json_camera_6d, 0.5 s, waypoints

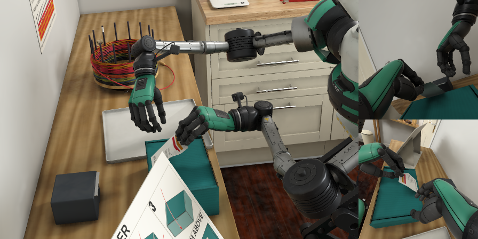R -55 11 1372, 36 87 34, -35 46 -82, 31, tips 15 24 125, 21 70 125, 4 70 125, -13 70 122, -28 73 109. L 4 41 1283, -78 60 20, 57 54 61, 0, tips 15 -36 124, 21 -47 124, 4 -51 124, -12 -46 121, -28 -49 109. Base. Camera 856, -6 -86 -51
{"right": {"position": [-0.055, 0.011, 1.372], "rotation": [0.865, -0.178, -0.469, -0.348, 0.461, -0.816], "gripper": 0.031, "thumb": [0.015, 0.024, 0.125], "index": [0.021, 0.070, 0.125], "middle": [0.004, 0.070, 0.125], "ring": [-0.013, 0.070, 0.122], "little": [-0.028, 0.073, 0.109]}, "left": {"position": [0.004, 0.041, 1.283], "rotation": [-0.256, -0.592, 0.764, 0.574, 0.543, 0.613], "gripper": 0.000, "thumb": [0.015, -0.036, 0.124], "index": [0.021, -0.047, 0.124], "middle": [0.004, -0.051, 0.124], "ring": [-0.012, -0.046, 0.121], "little": [-0.028, -0.049, 0.109]}, "base": [0.000, 0.000, 0.000]}

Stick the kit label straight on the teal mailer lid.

{"right": {"position": [-0.042, 0.056, 1.333], "rotation": [0.898, -0.096, -0.429, -0.344, 0.456, -0.821], "gripper": 0.031, "thumb": [0.015, 0.024, 0.125], "index": [0.021, 0.070, 0.125], "middle": [0.004, 0.070, 0.125], "ring": [-0.013, 0.071, 0.122], "little": [-0.027, 0.072, 0.109]}, "left": {"position": [0.031, 0.073, 1.306], "rotation": [-0.256, -0.592, 0.764, 0.574, 0.543, 0.613], "gripper": 0.000, "thumb": [0.015, -0.043, 0.121], "index": [0.021, -0.045, 0.124], "middle": [0.004, -0.049, 0.123], "ring": [-0.012, -0.046, 0.121], "little": [-0.028, -0.050, 0.109]}, "base": [0.000, 0.000, 0.000]}
